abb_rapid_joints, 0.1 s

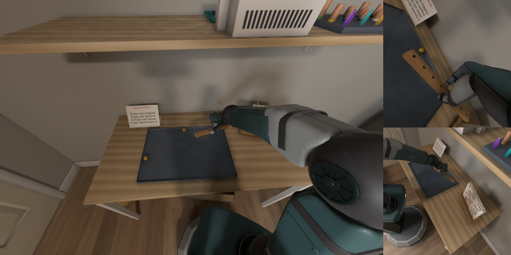R joints -33 10 118 14 -17, 488 289 903, 13 -12 -98, 68 73 0, 9, tips 15 30 124, 15 62 125, 7 45 62. Torso joints 487. Base. Head 26 49. Camera 11 207 1437, 60 28 -75, 43 -90 0
MoveAbsJ [-33.5,10.3,117.5,14.0,-17.1], vmax, fine, tool0;
g_MoveTo 9.2;
Set_thumb [15.1,29.5,124.3];
Set_index [15.2,62.4,125.5];
Set_middle [6.9,45.0,62.5];
Set_torso [487.4];
Set_base [0.0,0.0,0.0];
Set_head [25.5,48.6];

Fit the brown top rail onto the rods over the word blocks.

MoveAbsJ [-29.3,8.1,112.5,21.1,-17.1], vmax, fine, tool0;
g_MoveTo 0.0;
Set_thumb [17.2,51.1,117.4];
Set_index [18.6,41.5,118.4];
Set_middle [6.9,45.0,62.4];
